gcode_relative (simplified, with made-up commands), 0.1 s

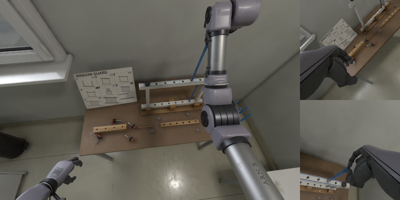R 709 -326 593, 0 1 -100, 97 -26 0, 0, tips 15 35 109, 22 55 110, 5 45 63, -12 43 55, -28 40 51. L 288 345 263, 0 -1 -100, -97 26 0, 41, tips 15 -19 124, 23 -74 125, 5 -75 126, -11 -40 66, -27 -38 59. Base. Head -6 60. Camera 226 -7 990, 50 -6 -87, -11 -99 0

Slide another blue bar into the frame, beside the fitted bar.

T1 G91 G1 X0.4 Y0.3 Z-20.8
T2 G91 G1 X0.0 Y0.0 Z0.0 A0.0 B0.0 C0.0 S40.7
